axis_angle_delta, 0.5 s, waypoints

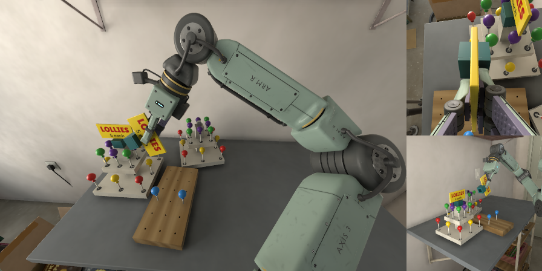R 457 287 275, -20 52 -83, 97 24 -9, 4. Base. Camera 239 35 471, 77 33 -54, 39 -92 0

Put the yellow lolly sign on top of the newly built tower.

position: 5.6 -0.5 0.3; rotation: -0.23 0.55 -0.80 33.9; gripper: 0.0
base: 0.0 0.0 0.0
